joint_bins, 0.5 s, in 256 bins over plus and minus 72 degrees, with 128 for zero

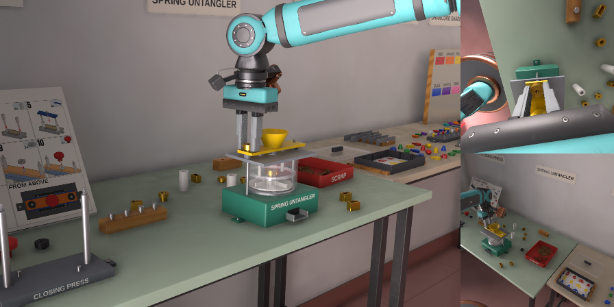R joints -22 -6 110 0 76 107, 547 200 165, 0 0 -100, 100 9 0, 24. Camera -207 982 396, 70 -68 -23, -69 -72 2

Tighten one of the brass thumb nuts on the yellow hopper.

128 128 128 128 128 207 39
